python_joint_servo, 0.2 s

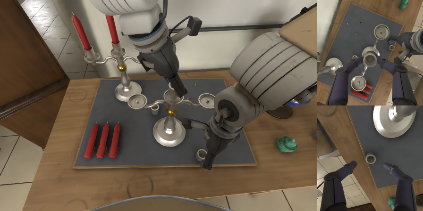R joints 119 11 -114 136 -59 5 -130, 249 -142 97, 0 0 -100, 94 -33 0, 65, tips 0 -41 146, 0 40 147. L joints 130 2 -98 102 -57 20 -134, 352 -44 261, 17 -34 -93, -90 -44 0, 23, tips 0 20 146, 0 -20 146. Torso joints 449. Base. Head -1 54. Camera 99 -1 529, 59 -1 -81, -1 -100 0
right.servo_j([2.071, 0.194, -1.990, 2.376, -1.029, 0.095, -2.264])
right.gripper.move(0.065)
right.move_thumb(0.000, -0.041, 0.146)
right.move_index(0.000, 0.040, 0.147)
left.servo_j([2.263, 0.043, -1.704, 1.775, -0.995, 0.354, -2.337])
left.gripper.move(0.023)
left.move_thumb(0.000, 0.020, 0.146)
left.move_index(0.000, -0.020, 0.146)
torso.move(0.449)
base.move(0.000, 0.000, 0.000)
head.move(-0.012, 0.937)

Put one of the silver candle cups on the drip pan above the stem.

right.gripper.move(0.066)
right.move_thumb(0.000, -0.042, 0.146)
right.move_index(0.000, 0.041, 0.147)
left.servo_j([2.256, 0.044, -1.706, 1.786, -0.993, 0.342, -2.332])
left.gripper.move(0.009)
left.move_thumb(0.000, 0.012, 0.143)
left.move_index(0.000, -0.008, 0.142)
